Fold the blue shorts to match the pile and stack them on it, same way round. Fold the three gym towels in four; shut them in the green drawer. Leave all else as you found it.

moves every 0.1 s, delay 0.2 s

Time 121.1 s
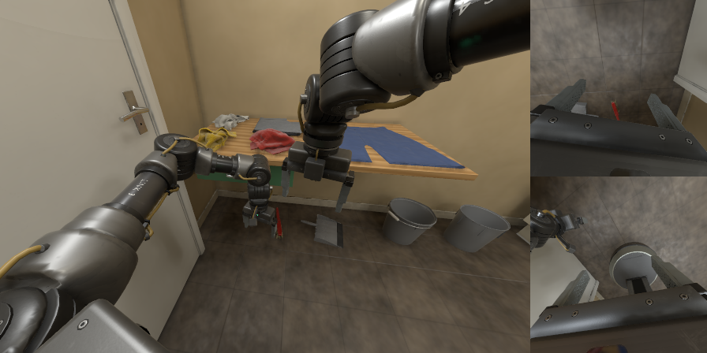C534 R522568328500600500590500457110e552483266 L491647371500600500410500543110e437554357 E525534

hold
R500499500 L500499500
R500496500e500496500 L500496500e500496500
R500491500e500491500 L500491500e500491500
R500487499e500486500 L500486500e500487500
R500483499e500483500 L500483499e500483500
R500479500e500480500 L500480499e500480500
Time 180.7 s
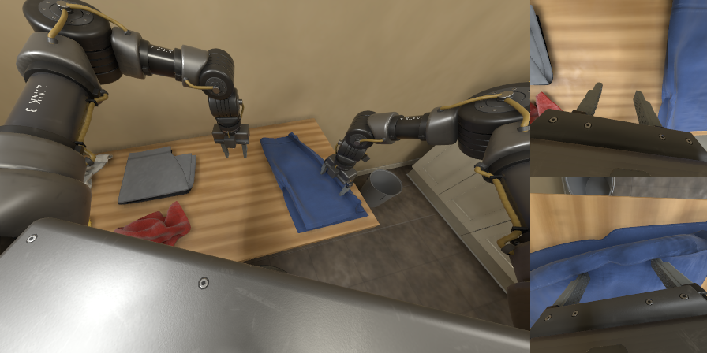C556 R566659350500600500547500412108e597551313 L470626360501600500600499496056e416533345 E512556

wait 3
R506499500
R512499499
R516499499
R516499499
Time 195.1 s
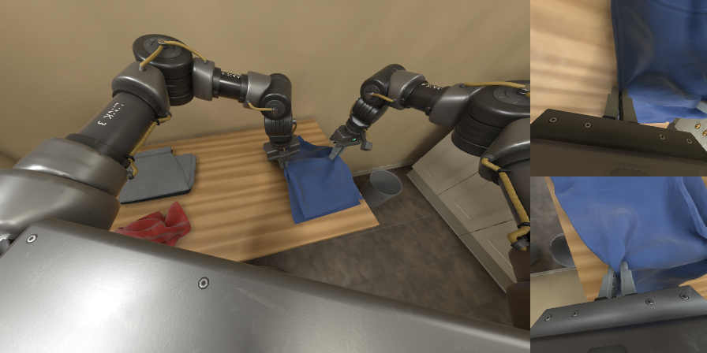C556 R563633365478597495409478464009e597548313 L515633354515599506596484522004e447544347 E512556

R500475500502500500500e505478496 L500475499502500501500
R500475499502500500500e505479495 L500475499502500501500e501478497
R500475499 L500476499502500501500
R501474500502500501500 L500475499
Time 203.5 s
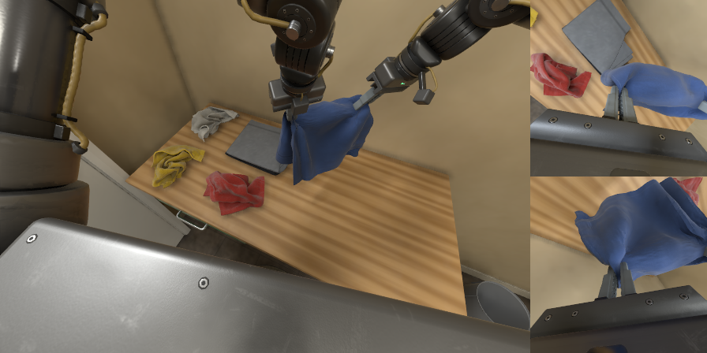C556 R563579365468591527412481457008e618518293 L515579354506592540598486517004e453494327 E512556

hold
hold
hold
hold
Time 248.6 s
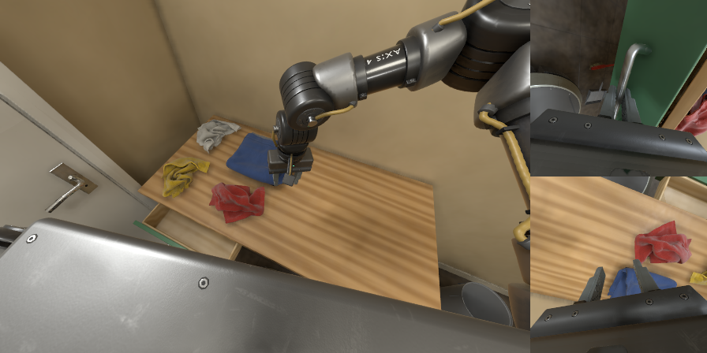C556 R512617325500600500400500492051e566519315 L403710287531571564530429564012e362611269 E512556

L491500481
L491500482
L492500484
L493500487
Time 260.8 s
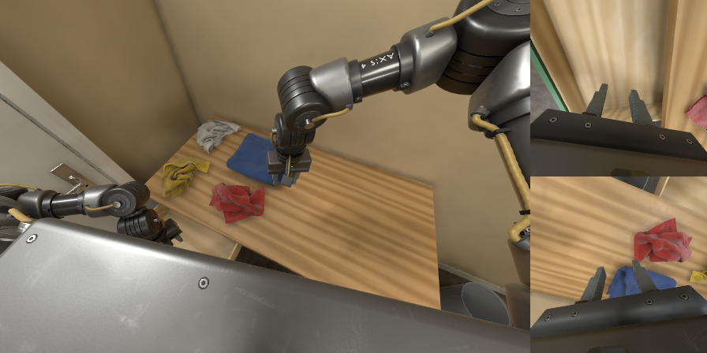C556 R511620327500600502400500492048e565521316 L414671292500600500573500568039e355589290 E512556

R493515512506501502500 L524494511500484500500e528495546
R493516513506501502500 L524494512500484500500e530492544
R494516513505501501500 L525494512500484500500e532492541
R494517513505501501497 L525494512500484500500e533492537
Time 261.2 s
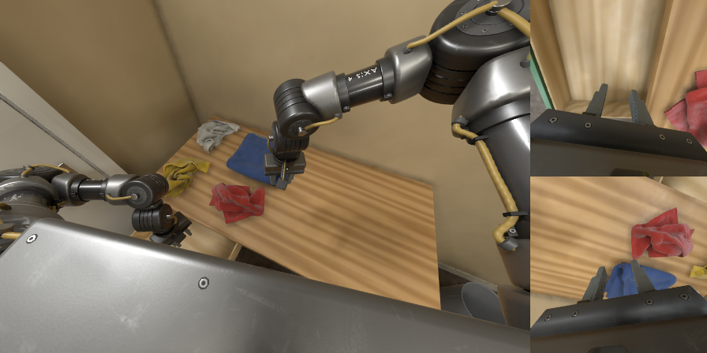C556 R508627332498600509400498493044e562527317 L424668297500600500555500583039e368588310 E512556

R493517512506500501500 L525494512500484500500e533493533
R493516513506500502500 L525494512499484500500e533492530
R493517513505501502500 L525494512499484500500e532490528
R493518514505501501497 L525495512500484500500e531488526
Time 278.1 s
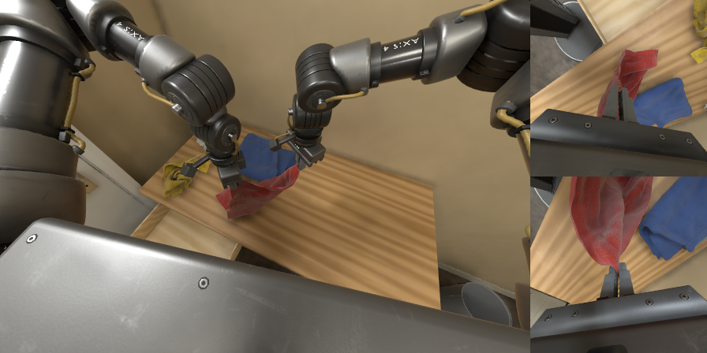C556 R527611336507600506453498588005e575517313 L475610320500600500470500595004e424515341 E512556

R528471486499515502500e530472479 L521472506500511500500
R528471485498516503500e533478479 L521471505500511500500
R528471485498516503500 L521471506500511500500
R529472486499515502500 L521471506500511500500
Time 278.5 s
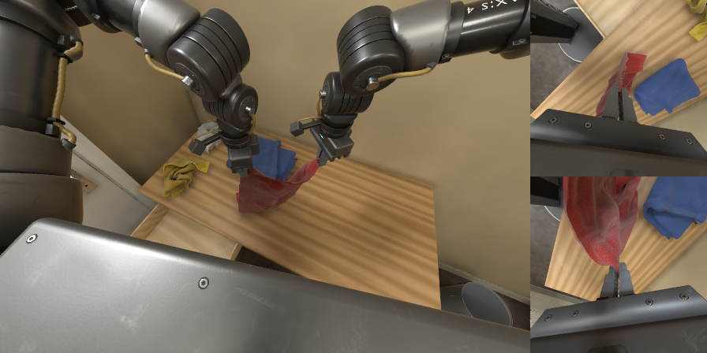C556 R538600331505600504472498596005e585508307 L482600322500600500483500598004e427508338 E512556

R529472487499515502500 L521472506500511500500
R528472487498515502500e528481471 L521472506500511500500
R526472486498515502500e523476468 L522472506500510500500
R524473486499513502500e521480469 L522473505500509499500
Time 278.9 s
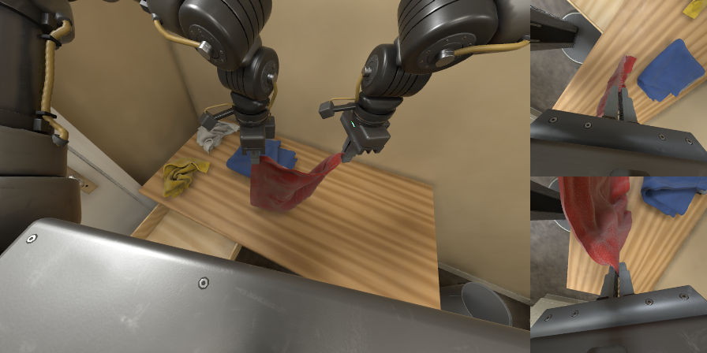C556 R550589325501600502494499600005e599502297 L491588325500600500498500600004e432501334 E512556

R523475486500511501500 L522475504500509499500
R523476487500509500500 L522477504500509500500
R522477488500508500500e512482471 L523477505500509500500
R521477487499508500500e509480469 L524477505500508500500e521484485
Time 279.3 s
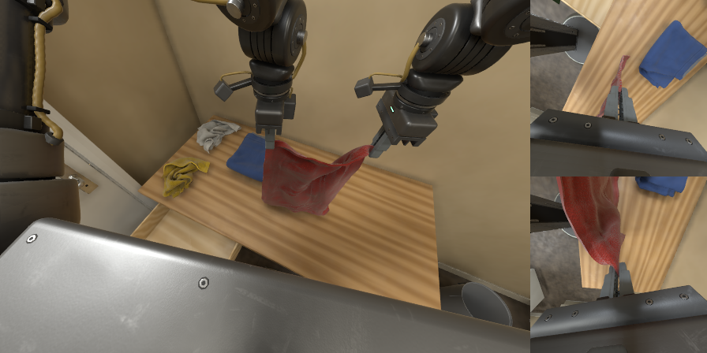C556 R560577320499600501511499599005e609494285 L500577327500600499511501599004e438494330 E512556

R520477486499508500500 L523477504501508500500e521479478
R521476486500508499500 L523476503501508500500e522478476
R522477487500509499500e508486470 L524476504501508500500e522483479
R522477487500509500500e505484468 L524477504500509499500e523488482
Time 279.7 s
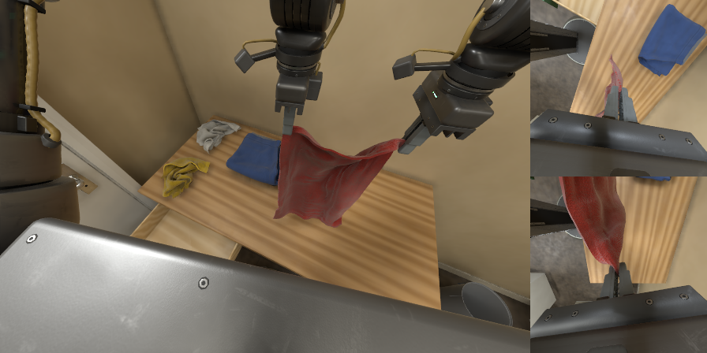C556 R570567313500600500524500597005e615487270 L511566329500600499524501597004e449485320 E512556

R520478488500508500500 L523479504500509500500
R519478488500508500500 L521478505500508500500
R518481489499508500500 L519480504500507500500
R516483490500506500500 L517483503500506499500
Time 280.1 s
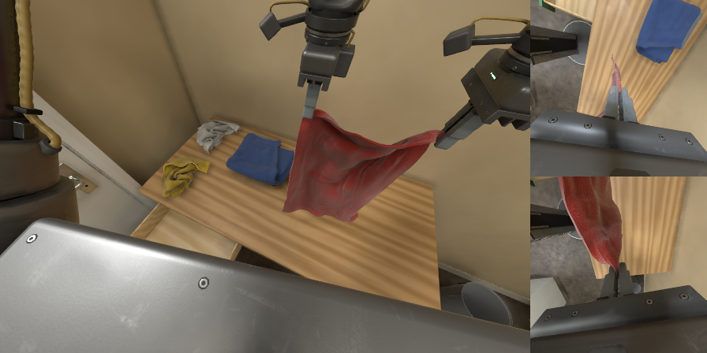C556 R578557308499600501535499594005e618482258 L521557331500600499536501593004e459481312 E512556

R512486492500505499500 L514486502501505499500
R509489494 L511489502501504500500
R505493497499502500500
L502498501500501500500
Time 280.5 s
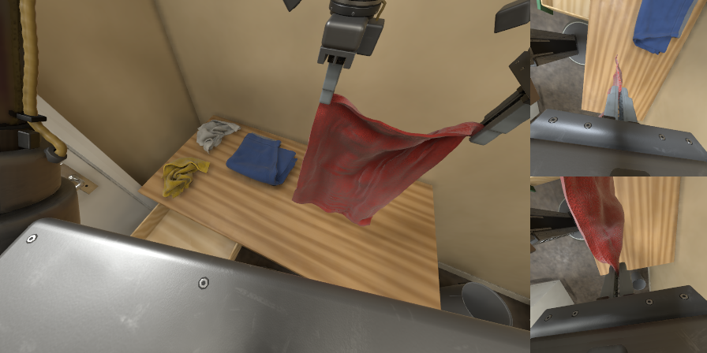C556 R583552305500600501542499591005e619481253 L526551332500600500542500591004e464479308 E512556

hold
hold
R499500500
hold
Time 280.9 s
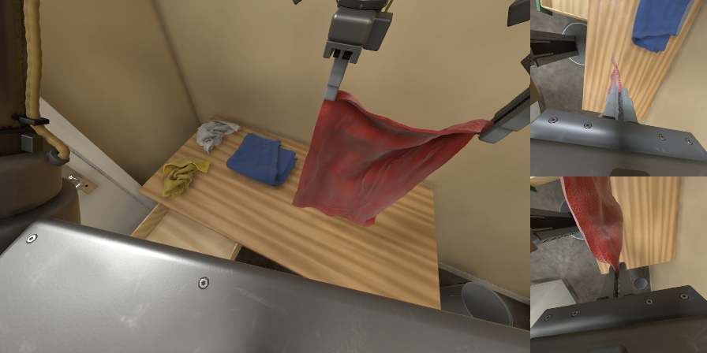C556 R585551304499600500542500591005e620481251 L528550332500600500543500590004e467479306 E512556

hold
R499500499
hold
hold
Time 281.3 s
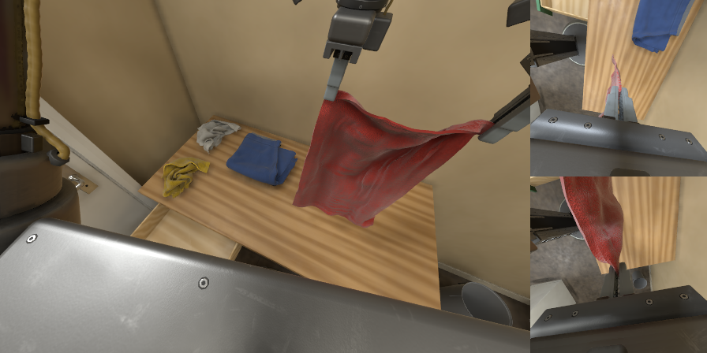C556 R584551304499600500542500591005e620481252 L528550332500600500543500590004e467479306 E512556

hold
hold
R500499499
hold
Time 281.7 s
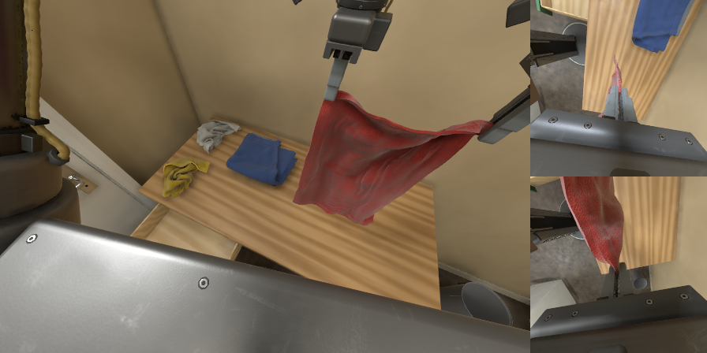C556 R584551304499600500542500591005e620481251 L528550332500600500543500590004e467479306 E512556

hold
hold
hold
hold
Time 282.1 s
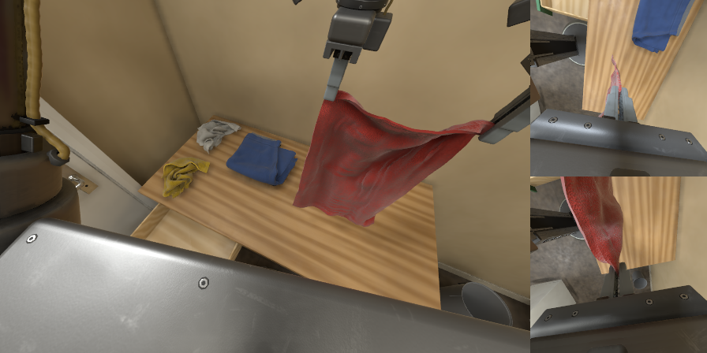C556 R584551304499600500542500591005e620481251 L528550332500600500543500590004e467479306 E512556

hold
hold
hold
hold
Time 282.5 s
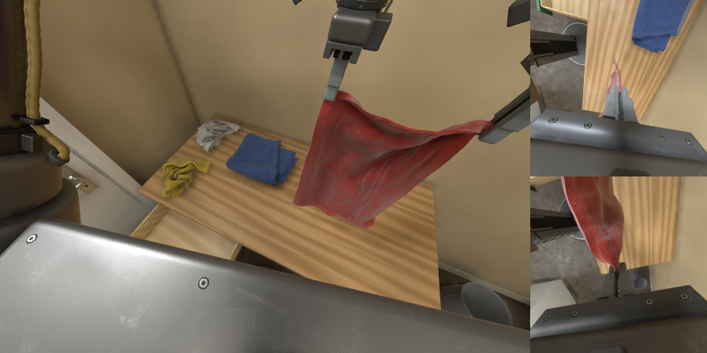C556 R584551304499600500542500591005e620481251 L528550332500600500543500590004e467479306 E512556

hold
hold
hold
hold
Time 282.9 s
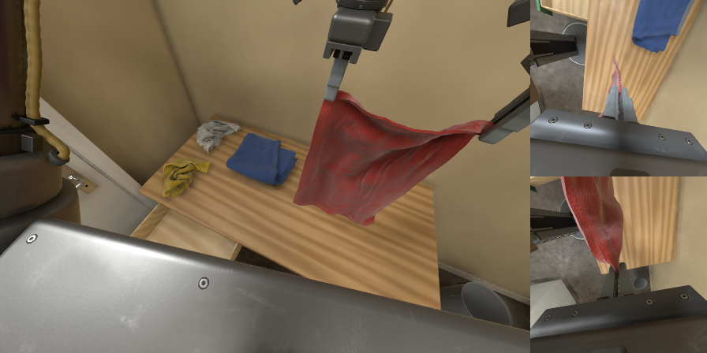C556 R584551304499600500542500591005e620481251 L528550332500600500543500590004e467479306 E512556

hold
hold
hold
hold
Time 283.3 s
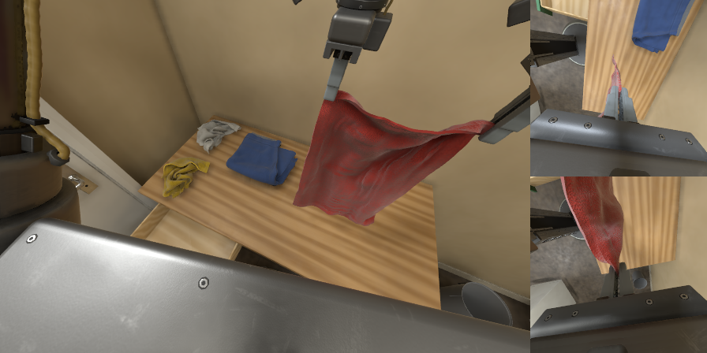C556 R584551304499600500542500591005e620481251 L528550332500600500543500590004e467479306 E512556

hold
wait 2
L499500499
R499504498 L498504498
R499508496 L498508496
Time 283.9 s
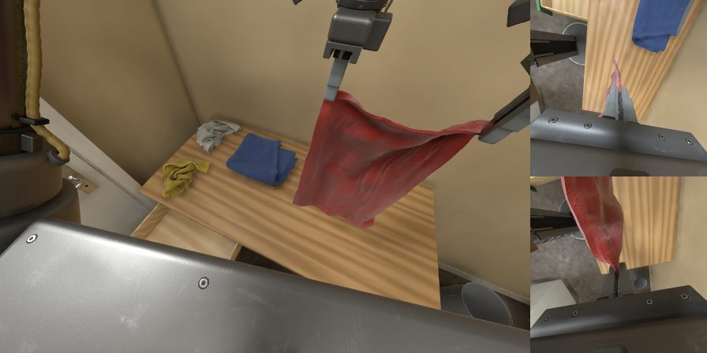C556 R584551304499600500542500591005e620481251 L528550332500600500543500590004e467479306 E512556

R499512494 L497512495
R499514493 L496514493
R498517491500501500500 L495517492
R498518490e508506498 L495519490
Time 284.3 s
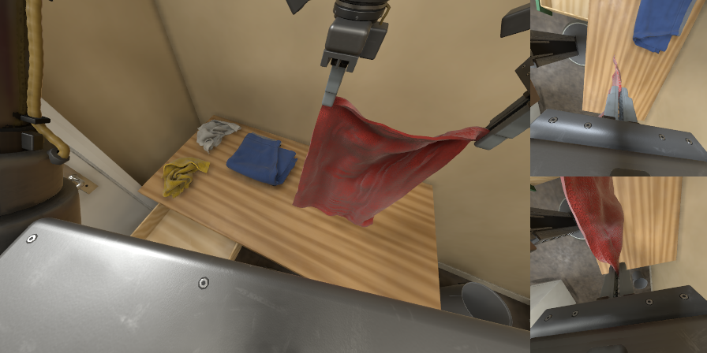C556 R584555302500600500542500591005e622483251 L527554330500600500543500590004e464480310 E512556

R497520489 L495521490
R497520489 L495522489
R498521489 L495522490
R499520490 L495521491
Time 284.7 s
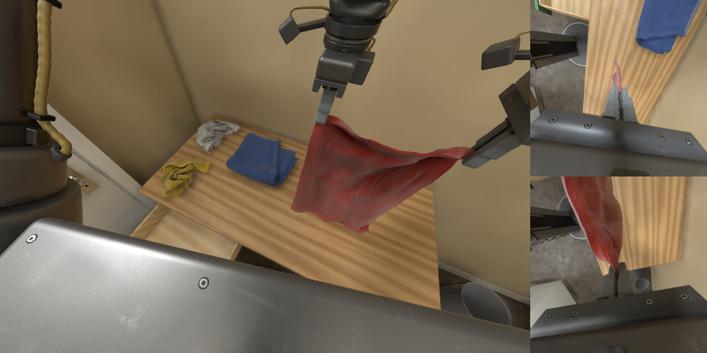C556 R583562299500600500543500590005e625485251 L525561327500600500543500590004e462483314 E512556

R499520492 L496520493
R499519494 L497519494e500507507
R499518497 L498518497
R499516498 L499517499
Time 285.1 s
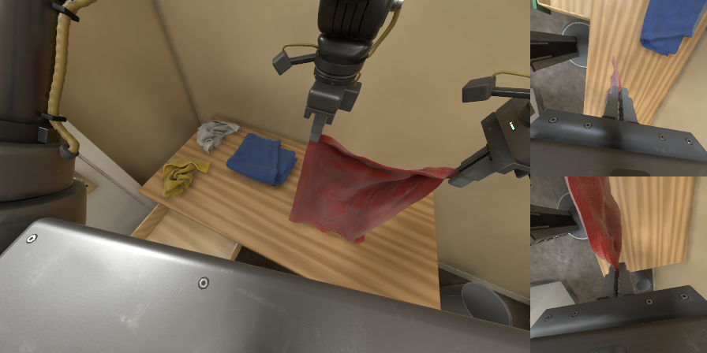C556 R583570295500600500543500590005e628490252 L523570323500600500543500590004e460487319 E512556

R500516501 L500516501
R502515503 L501515503
R503515506501501499500 L502515506
R504513509502501499500e499504508 L504514509501501500500
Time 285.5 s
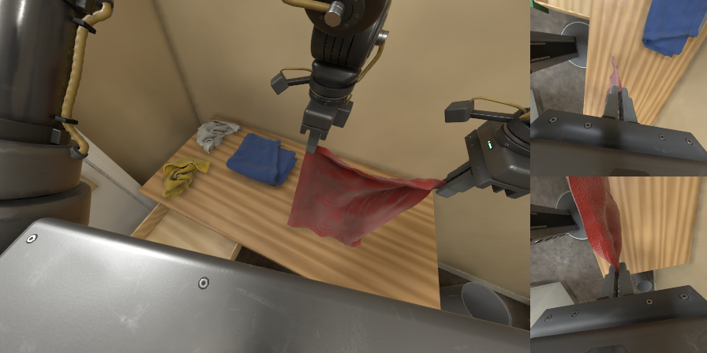C556 R582577294500600500543500590005e630493255 L523577323500600500543500590004e461491322 E512556

R506512513502500499500 L506512513502501499500
R507511515502500499500 L507511515503500498500
R508511516503500499500 L507511516503500498500
R508511517503500499500 L508511517503500499500
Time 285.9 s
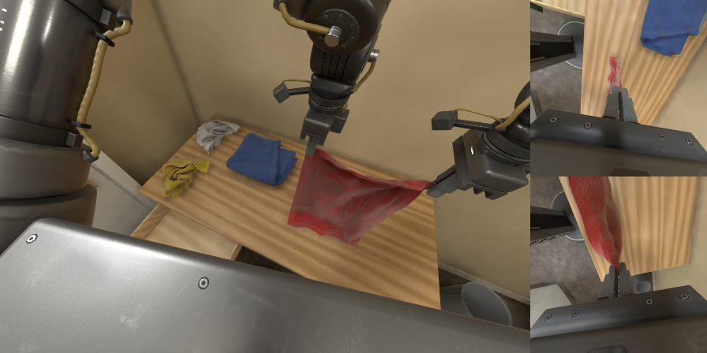C556 R584583298501600502543498590005e630495259 L524583326500600501543499590004e464494324 E512556

R508511517503500499500 L508511517503500499500
R508512517503500498500 L508512517503500499500
R508513518503500498500 L508513517503500498500
R508514518504500498500 L508515518503500498500
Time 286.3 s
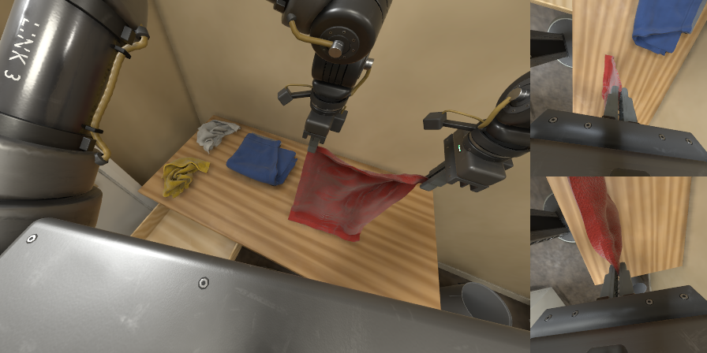C556 R588588305502600505543495590005e631499263 L528588333502600505543495590004e466498325 E512556

R508516518504501498500 L508516519504500498500e509510502
R509517518504501498500e499508510 L508517518504501498500
R509517518504500498500 L509517517504501498500
R508516518504500498500 L509517518504500498500
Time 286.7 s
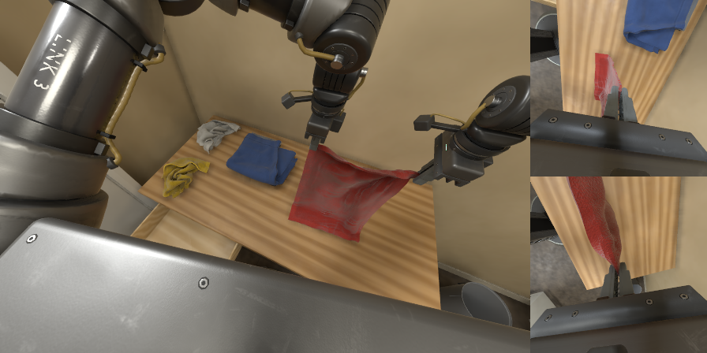C556 R592595313505599510543489589005e631504269 L532595341505599509543490590004e471504327 E512556

R508517518504500499500 L508518518505500498500
R508518519505500499500e505518509 L508518518505500498500
R509518518505500498500e506523510 L508518518504500498500
R509518517505500498500 L509518518504500498500
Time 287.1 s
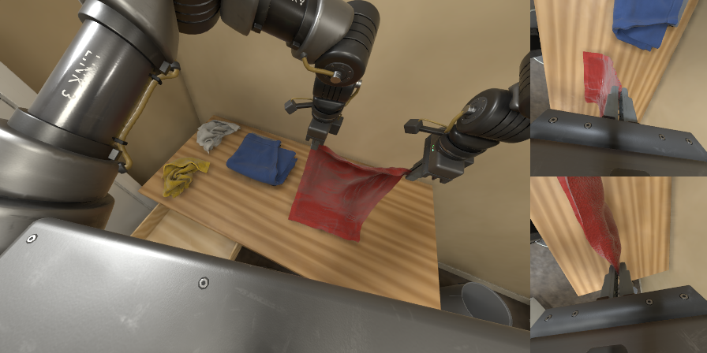C556 R595601319507599514543484589005e631508272 L535601348507599514543485589004e473508328 E512556

R508519517504500498500 L508519517505500498500
R508518518505500498500 L508519517505500498500
R507518518505500497500 L508519518505500497500
R508518517505500497500e502519508 L508518517505500497500e504523507
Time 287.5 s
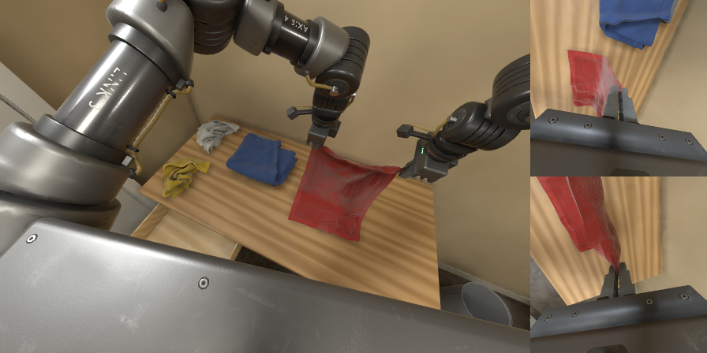C556 R599610328510597520542477588005e633517277 L539610356509597520542478588004e477517330 E512556

R508518516504500498500e504522506 L507518516505500498500
R508517516504500498500e504521505 L507518516504500498500
R507517515505500498500e502517505 L508516515504500498500
R506516514505500498500 L507515514505500498500e503518503
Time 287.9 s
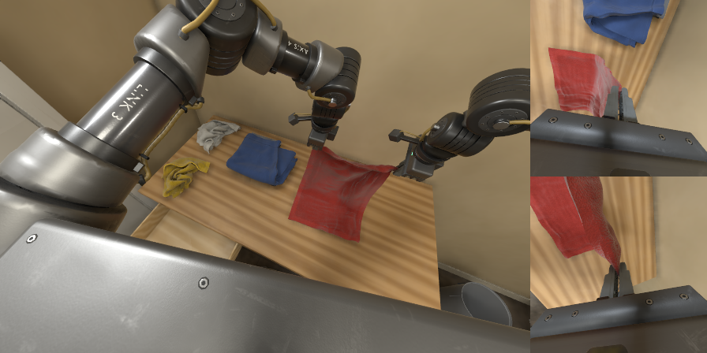C556 R602618335513596526541471586005e634525280 L542618363512596526541471586004e480525332 E512556

R506515513505500498500 L506515513505500497500e501521505
R505513513505500498500 L505514513505500497500e501521505
R505512512504500498500 L504513513504500498500
R505511511503500498500 L505511511504500498500
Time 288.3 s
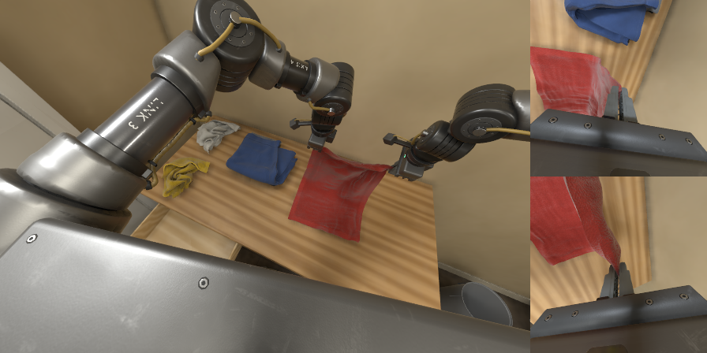C556 R605624341516593532540464584005e634531283 L545625369515594532540465585004e481533334 E512556

R504509508503500499500 L505509508e502513501
R503507505 L503506506502500499500e501513502
R502504503 L501504503
R501501501501500499500
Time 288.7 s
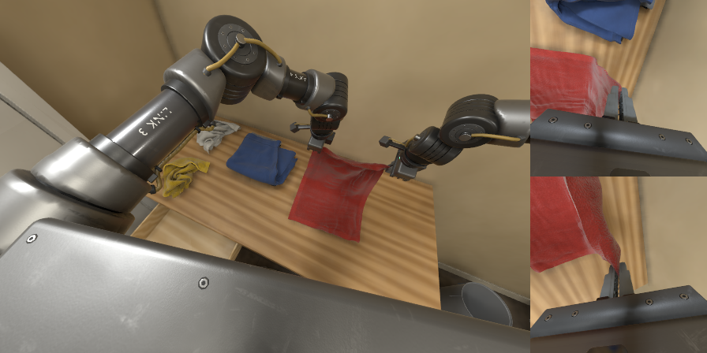C556 R607628345517592536540460583005e633534284 L547629373517592535540461583004e481537334 E512556

L499500500501500500500
hold
hold
hold
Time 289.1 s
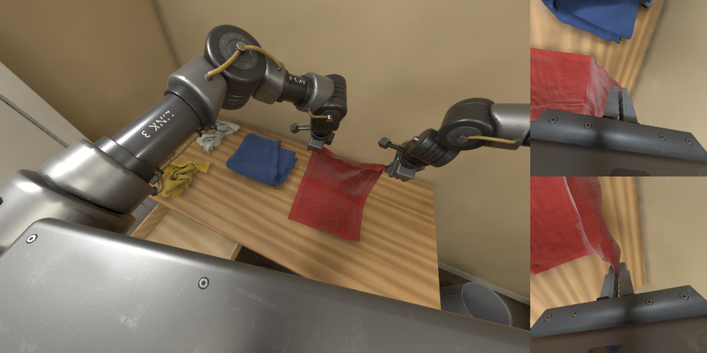C556 R607630346518591537539459582005e633535284 L547630374517591536539460583004e481540334 E512556

hold
R500499501
L500500499
hold
hold
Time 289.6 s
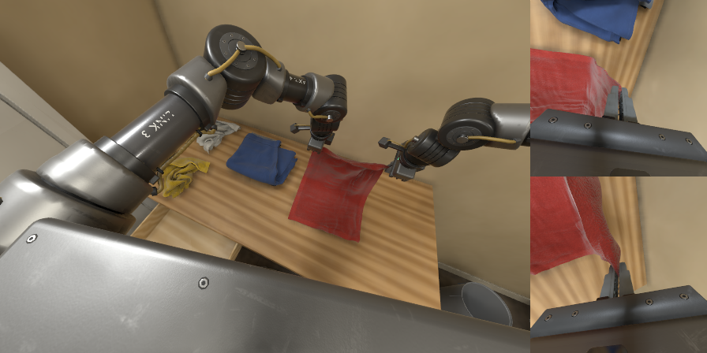C556 R607629346518591537539459582005e633535284 L547630374517591536539460583004e481540334 E512556

hold
hold
R498500498 L498500497
R497501495500499500500 L497501492500499500500e495503503
R496502492 L495502488e494507505
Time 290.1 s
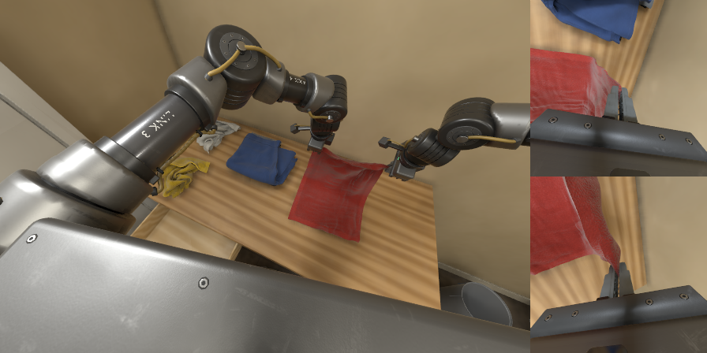C556 R607629346518591537539459582005e633535284 L547630373517592536540460583004e481539334 E512556

R496503489499498501500 L494502486499498500500e494504504
R495503488499498501500 L493502484499497500500e495501503
R495504487499497501500 L493503481499497500500
R494504486499497501500 L493504480499497500500
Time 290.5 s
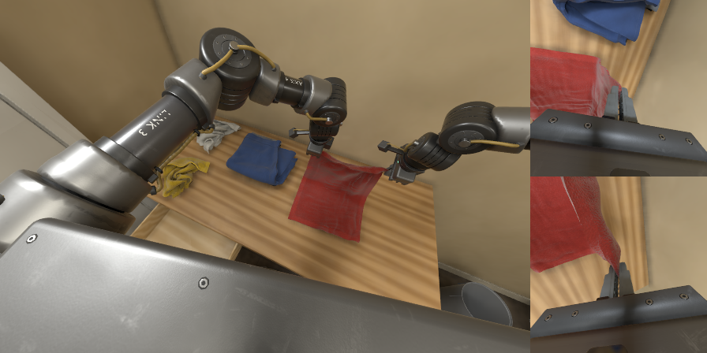C556 R606630342516592536538460584005e634535283 L545630369516592536538460584004e479541336 E512556

R494505485499497501500 L492505480499497501500
R493506484499498500500 L492506480499498501500
R493508483498498500500e505512496 L492507480
R492510482 L492509480499499500500
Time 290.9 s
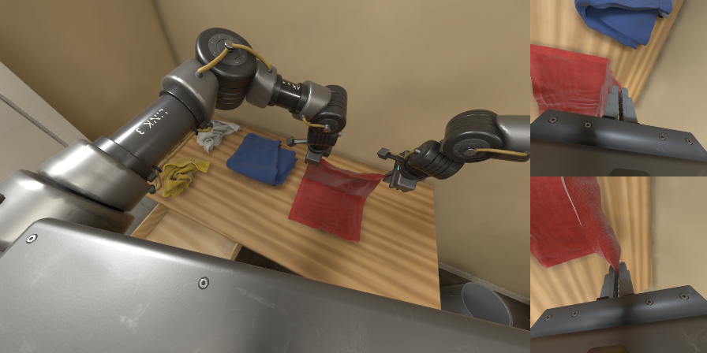C556 R604632337514592536535462585005e636536281 L542632360514592535535462586004e478541337 E512556

R492511482499500501500 L492511480498499500500
R493511481499500501500 L492511481
R493512481 L492512481499500501500
R492513481498500500500 L493513481499500501500
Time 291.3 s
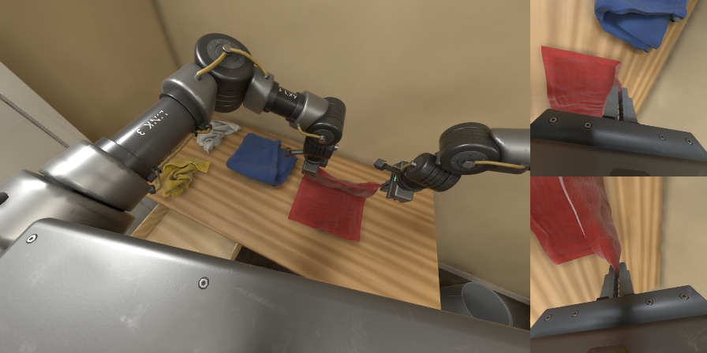C556 R600636329513593534535464586005e637540280 L539636352514593534534464587004e476543337 E512556

R492513481 L493514481498500501500
R493514483 L493514483
R494515484499499501500 L493515484e502507499
R494517485 L494516484499500500500
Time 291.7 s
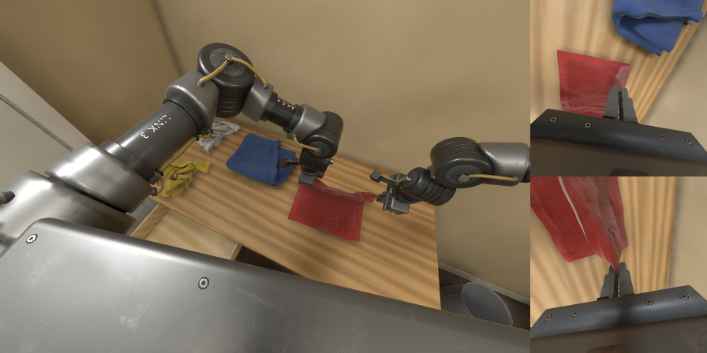C556 R597643321513594532535465587005e638545280 L535643344512594532534466587004e476548338 E512556

R494517484498500501500 L495517485498500500500
R494518485 L495518485
R494518486 L494518486499499501500
R494519486499500500500e502522498 L494518486499499501500
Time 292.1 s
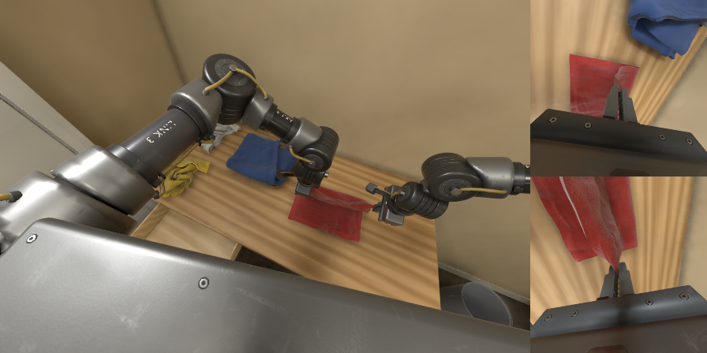C556 R595649315511595530535468588005e638549281 L533649338512595530535468588004e477551338 E512556

R494519486498500501500 L494520486498500501500
R495521486 L495521487
R495522487499499500500 L495522487498500500500
R495523488498499501500 L495523488
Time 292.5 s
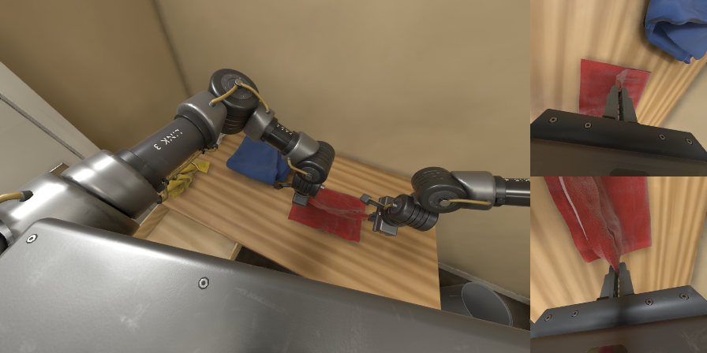C556 R593657309511595528535470588005e638557280 L531657333511595528535470589004e478557337 E512556

R495522489498500501500 L495523489498500500500
R496521490 L496521489e496526497
R496519491499500500500 L497519491499500501500e496524497
R497516493 L497517493499499501500
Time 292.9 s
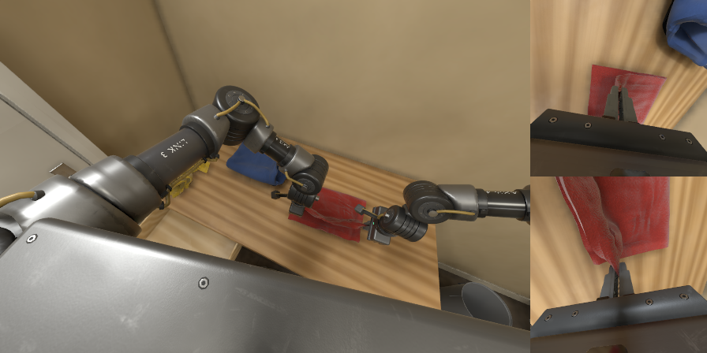C556 R591667304510596526535472589005e637567279 L529667327511596526535472589004e477567335 E512556

R498514495 L497514495
R498513495499500501500 L498513496499500500500
R498512496 L499512496
R499511497 L499511497
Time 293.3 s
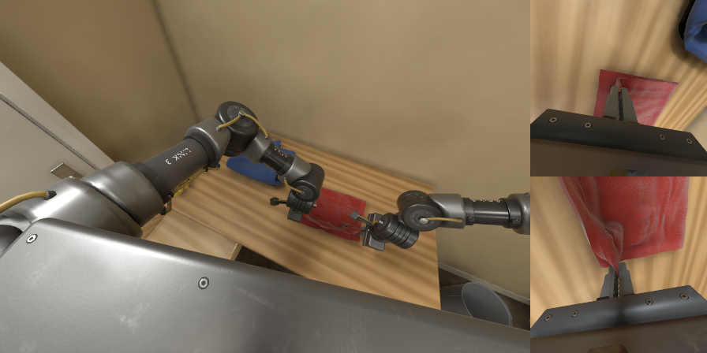C556 R590673302510596525535473589005e636571278 L528673325510596525535473590004e477573334 E512556

R499509498 L499509497e497512498
R499507497499500500500 L499507498499500500500e495513498
R499506498 L498506498e494512499
L499503499e497507499
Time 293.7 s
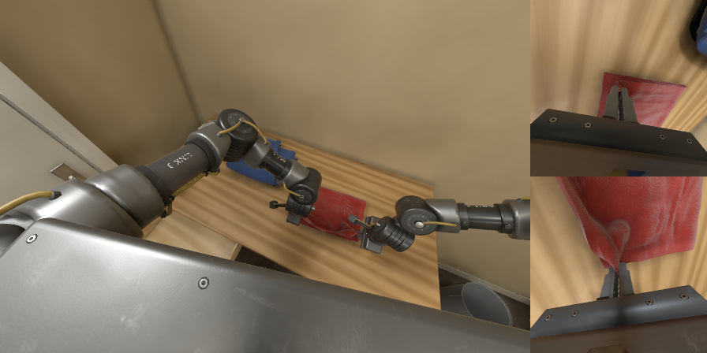C556 R589677301509596525536473590005e636574277 L528677324510596525535474590004e476577333 E512556

hold
hold
hold
R499500499500499500508 L500500500500499500509
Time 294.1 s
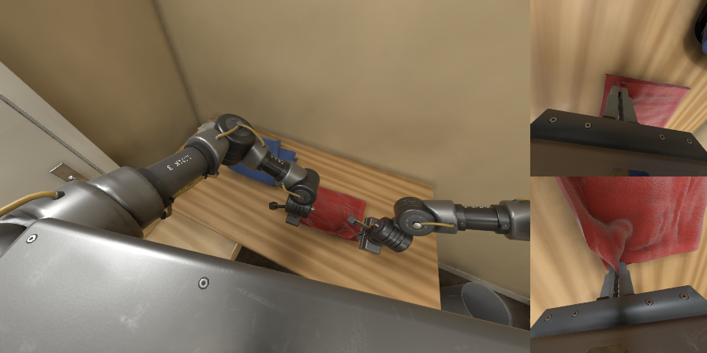C556 R589678300509597524536474590005e636575277 L528678323510597524535474590004e475580333 E512556

R499500499500500500510 L499500499500500500510
R499500498500500500505 L499500498500500500506
R499500497500500500504 L499500498500500500511
R499501497 L499501497
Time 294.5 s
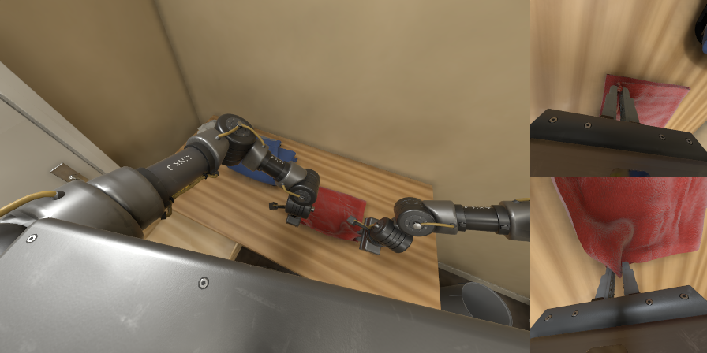C556 R589679300509597524536474590015e636575277 L527678323510597524535474590014e475580333 E512556

R498500497500500500513 L498501497500500501516
R498498497 L498498497
R498495497500500500516 L499495497500500500503
R499490497498500500500 L499490497498500500500
